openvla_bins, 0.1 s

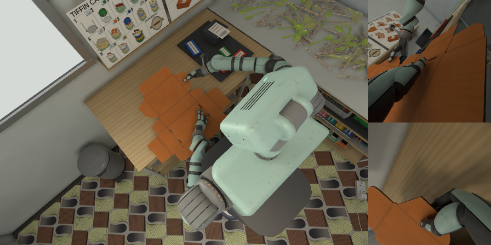R -1 -235 1074, -81 56 -19, -29 -9 95, 0, tips 12 35 103, 18 46 102, 3 45 106. L 96 16 1102, 9 -1 100, 2 100 0, 27, tips 46 -87 62, 23 -121 80, 4 -132 81. Base. Camera 1764, -9 -35 -93

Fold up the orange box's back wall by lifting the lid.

133 131 117 148 115 126 0 128 128 128 128 128 128 128 128 128 128 128 128 128 128 128 38 128 128 128 128 128 128 128 128 128 128 128 128
